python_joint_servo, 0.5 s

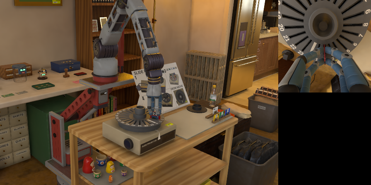R joints 16 39 103 7 35 -140, 755 -141 997, 6 5 -100, -49 87 2, 0, tips 19 -7 146, 18 7 146, -18 7 147, -18 -6 147. Torso joints 539. Base. Camera 1654 -1188 1542, -66 68 -31, 71 70 3
arm.servo_j([0.280, 0.687, 1.805, 0.116, 0.611, -2.452])
arm.gripper.move(0.000)
arm.move_thumb(0.019, -0.007, 0.146)
arm.move_index(0.018, 0.007, 0.146)
arm.move_middle(-0.018, 0.007, 0.147)
arm.move_ring(-0.018, -0.006, 0.147)
torso.move(0.539)
base.move(0.000, 0.000, 0.000)

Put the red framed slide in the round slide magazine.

arm.servo_j([0.262, 0.724, 1.770, 0.060, 0.637, -2.388])
arm.move_thumb(0.019, 0.003, 0.141)
arm.move_index(0.018, -0.008, 0.138)
arm.move_middle(-0.018, -0.010, 0.138)
arm.move_ring(-0.018, 0.011, 0.138)
